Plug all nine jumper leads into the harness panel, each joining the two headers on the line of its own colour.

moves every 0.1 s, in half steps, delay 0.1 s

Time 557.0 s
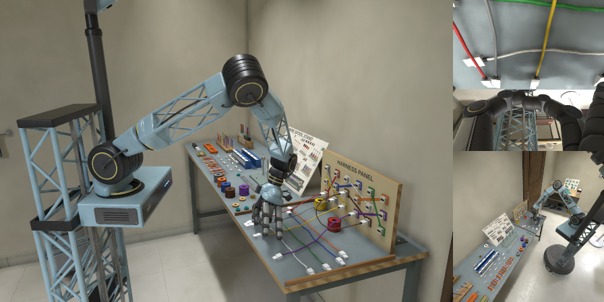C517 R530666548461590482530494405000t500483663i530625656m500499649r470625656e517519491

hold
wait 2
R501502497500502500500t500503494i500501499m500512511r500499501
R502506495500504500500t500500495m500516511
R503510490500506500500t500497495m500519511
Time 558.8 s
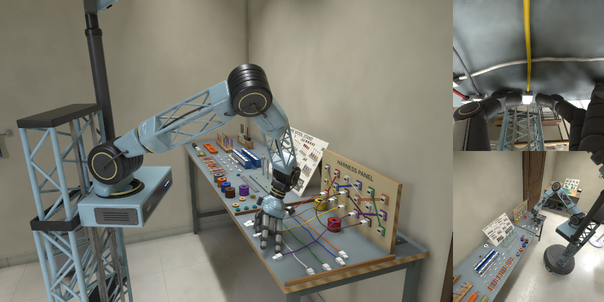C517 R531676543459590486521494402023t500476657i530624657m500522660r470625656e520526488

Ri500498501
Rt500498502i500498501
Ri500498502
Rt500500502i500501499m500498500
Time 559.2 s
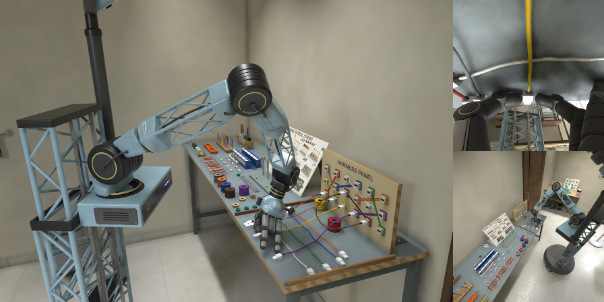C517 R531676543460591485521493402023t500476656i530624658m500522660r470625656e520526489

R500510500t500504502m500495500
R500512500
Rm500495500
Rm500495500
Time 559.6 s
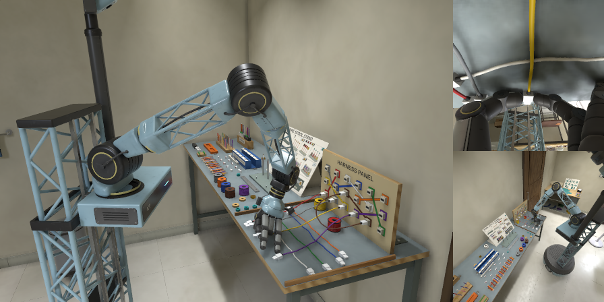C517 R531676544460591486521494402016t500479656i530625657m500518660r470625656e520526489

Rt500502500i500499500m500493497r500499501
Rt500511494i500497503m500479486r500496504
R499510496t500520488i500493506m500467474r500493506
R499504496t500522487i500490509m500465472r500492506
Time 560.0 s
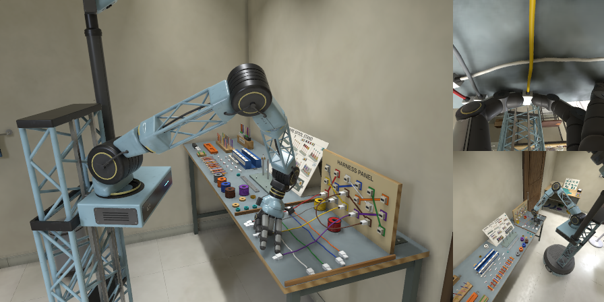C517 R531677544461591485521493402012t500479655i530624657m500515658r470623658e520526489

R499490496t500524486i500490508m500464472r500492506
R499476498m500463472r500492506
R498464501i500489509m500463471r500492505e487482481
R498458501i500494504m500463469r500492505
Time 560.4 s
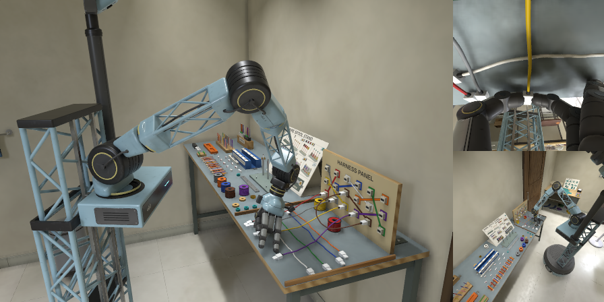C517 R531672543460591485521493402011t500481656i530611668m500515660r470611667e518523488

R500460500t500520487i500496502m500466473r500492505
R500468500t500518489i500494504m500470478r500492505
R500484500t500514492i500492505m500474483r500492505
Rt500511494i500492505m500479487r500491504
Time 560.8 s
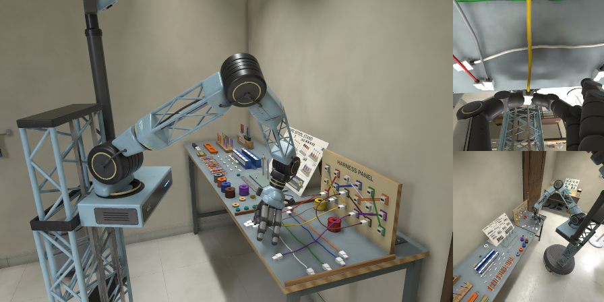C517 R530666543460590486521494402011t500481656i530604673m500515660r470602673e515518487

R500500500t500510495i500499500m500481488r500491504
hold
Ri500509494r500509496
Ri500519487r500521488
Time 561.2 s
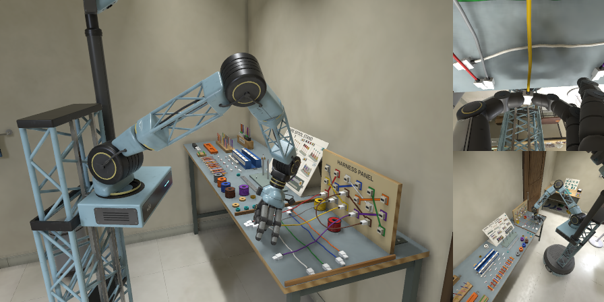C517 R530666543460590486521494402011t500480657i530602673m500515660r470594676e515518487

Ri500520485r500524485
Ri500516487r500521485
Rr500514489
hold
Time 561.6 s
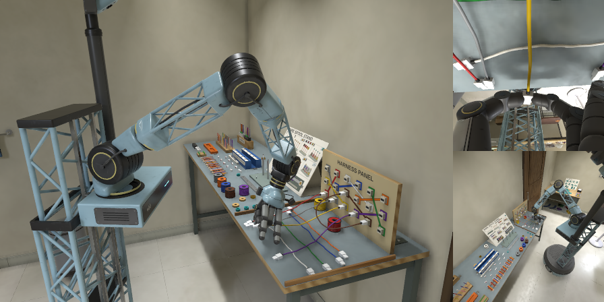C517 R530666543460590486521494402011t500480657i530621660m500515660r470621660e515518487

hold
hold
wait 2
R510484503500494500500
R519468506500484500500
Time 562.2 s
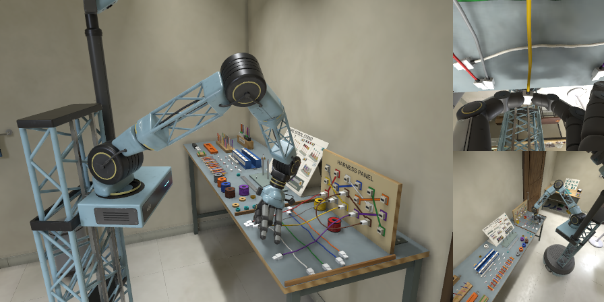C517 R530666543460590486521494402011t500480657i530623659m500515660r470626656e515519487

R534446511500468500500e492484512
R547432517500456500500e492482518
R556430524500440500500e497484533
R556438530500428500500e501488542
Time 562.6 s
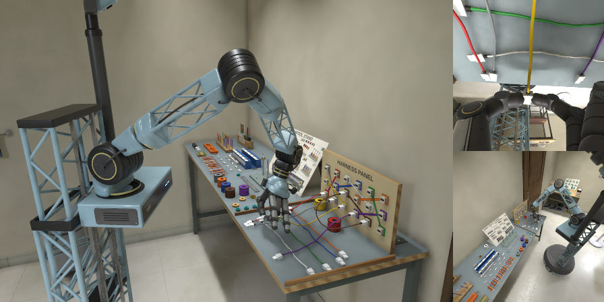C517 R539653546465591477545495411011t500480657i530623659m500515660r470626656e514514491

R556448535500422500500e502492546
R554454536500420500500e501492542
R553458538500418500500e499490539
R553464540499418498500e497490533
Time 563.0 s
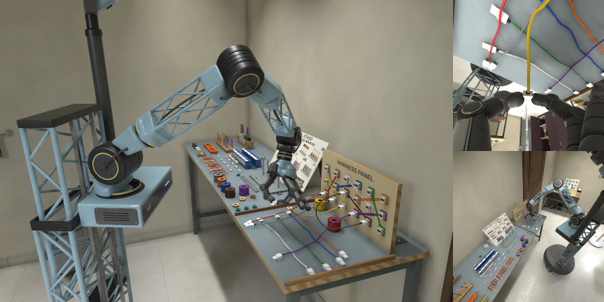C517 R551642553482591462586496450011t500480657i530623659m500515660r470626656e514512500

R551470545499418498500e498494529
R550478550499420498500e498496524
R551484556499420498500e501498521
R550490560501420497500e503502514
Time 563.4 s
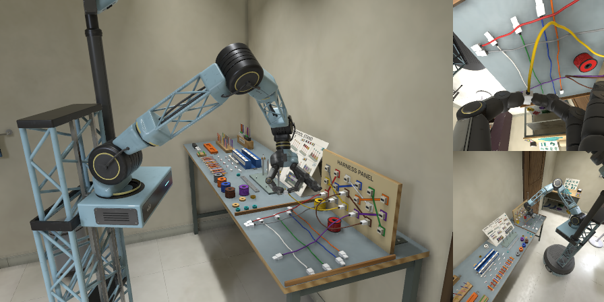C517 R563636562507590458600496507011t500480657i530623659m500515660r470626656e514512505

R548496561501420497500e503504508
R546498562501420497500e504506500
R546498562502418499500e505508492
R546498560502418499500e506512481
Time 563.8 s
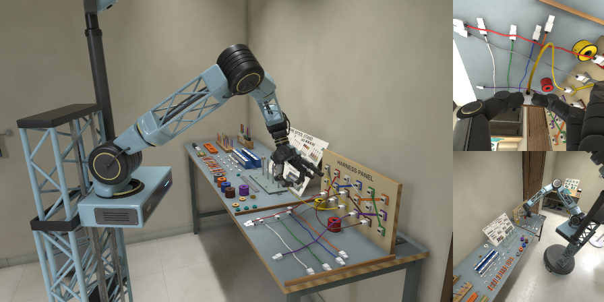C517 R574635576529590469579496561011t500480657i530623659m500515660r470626656e515513505

R544500554503418501500e506516470
R541504549503418501500e509520460
R538504539503420501500e510524453
R536506534503424503500e514532450
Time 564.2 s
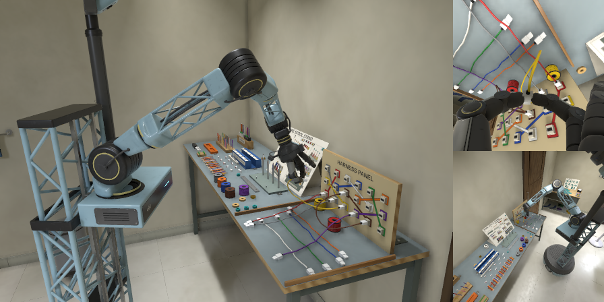C517 R583635587540591490531497595011t500480657i530623659m500515660r470626656e517518499

R535508530501430504500e517540453
R538512528501436504500e520548461
R540518528501444504500e524556472
R553528527501456502500e529566487
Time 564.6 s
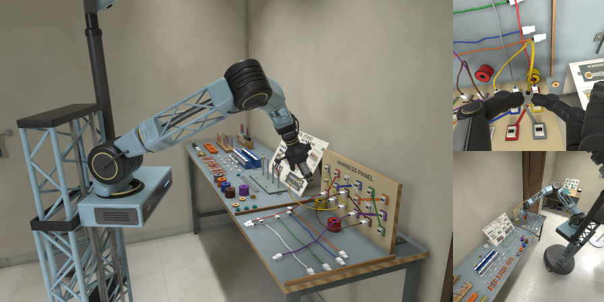C517 R591637594537593509481498598011t500480657i530623659m500515660r470626656e521527492

R560534525500470500500
R550532520502486499500
R532520512
R514508503
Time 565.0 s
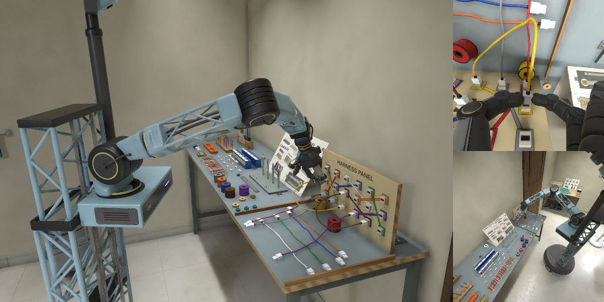C517 R601643599533593516464497593011t500480657i530623659m500515660r470626656e526537493

R504504500
hold
hold
R505500502499500498500
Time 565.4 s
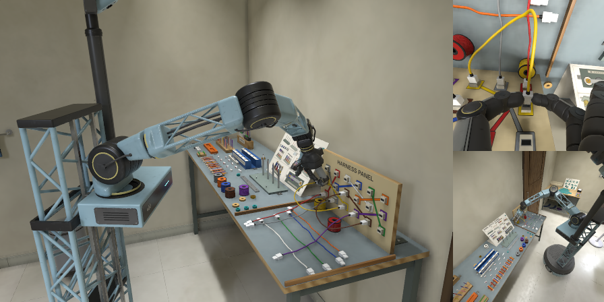C517 R603644600534593516464497593011t500480657i530623659m500515660r470626656e526538494

R510502503
R512502504499500498500
R511502502
R510502503
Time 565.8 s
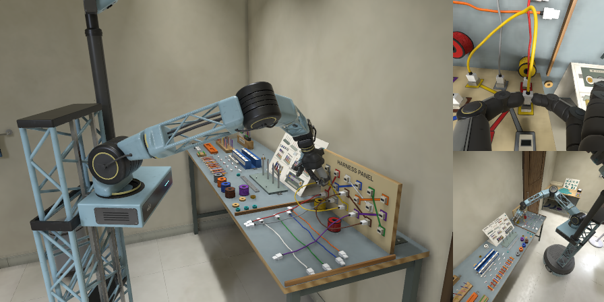C517 R605645600535592516464498593011t500480657i530623659m500515660r470626656e527539496

R510504503
R510502503
R510500503
R511500502e504514500
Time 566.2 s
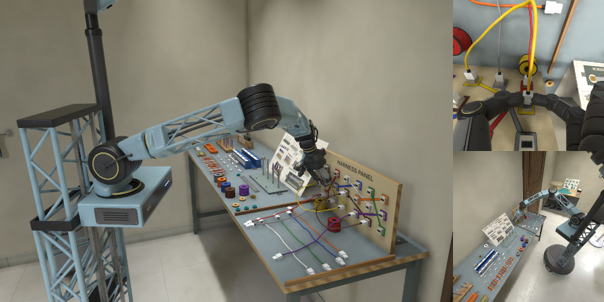C517 R606645601535592516464498593011t500480657i530623659m500515660r470626656e527540497

R514502503500498500500e504516500
R516500503
R515500505
R511502502
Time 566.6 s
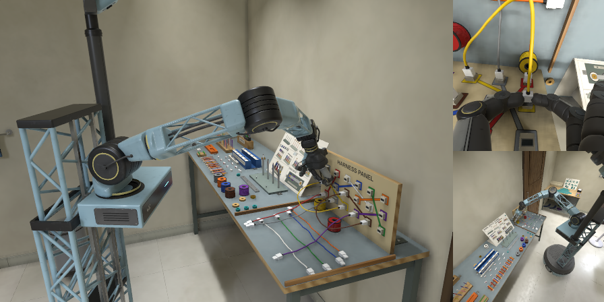C517 R608645601535592516463498593011t500480656i530623659m500515659r470626656e528542497

R510502503
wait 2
R507502502t500505498i500502498m500490495
R506500500t500499500i500501500m500499500
R504500500m500500501
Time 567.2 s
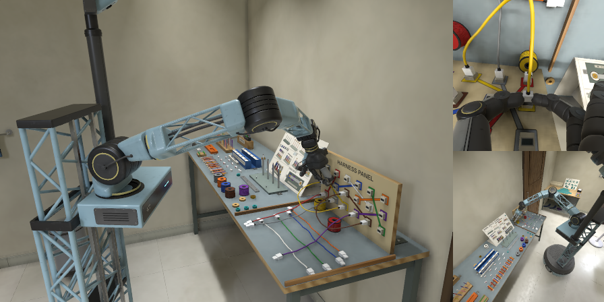C517 R609645601535592516463498593012t500480656i530623659m500516659r470626656e528542497

R502502499t500499500m500500499
R488506496500502500500t500499500i500499501m500500499
R476510492500504500500t500499500i500501500m500500499
R471508491500504500500t500497500m500502500
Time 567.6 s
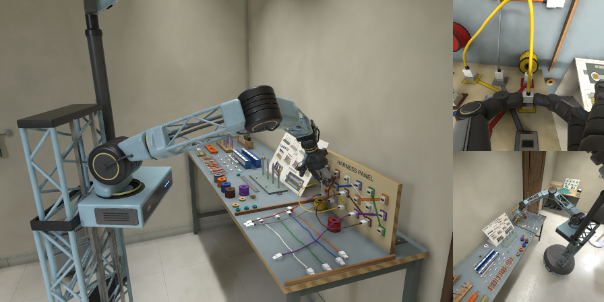C517 R608646601535592516464498593016t500478656i530623658m500518660r470626656e528541497

R474506493501504502500t500497500
R483502495m500502500
R493502498t500500501m500502500r500499501
R500500500500500500500i500502498m500502500
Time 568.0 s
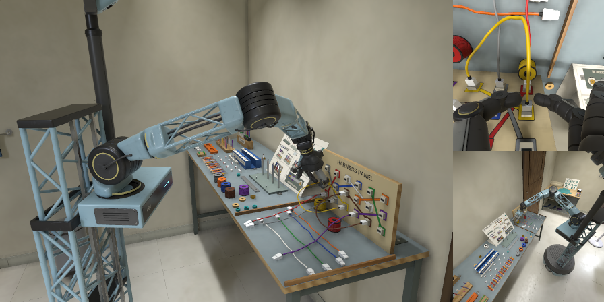C517 R603647600535592515466498594020t500476656i530622660m500519660r470626656e527539496

hold
Rt500502501i500503497m500498500
R497500499t500505501m500495500
hold
Rt500504500m500495500
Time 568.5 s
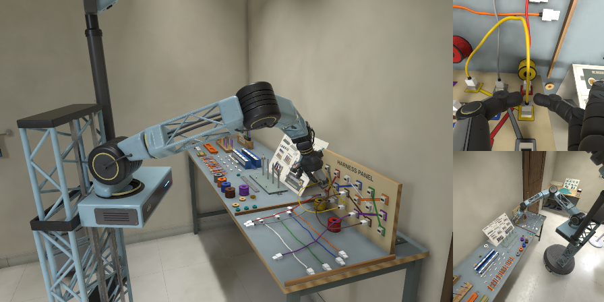C517 R603647600535592515466498594014t500480658i530621660m500517660r470625657e527539496

Rt500504500m500495500
R502500499m500495500
R503500501t500504500m500495500
R503500501t500504500m500495500e504508499
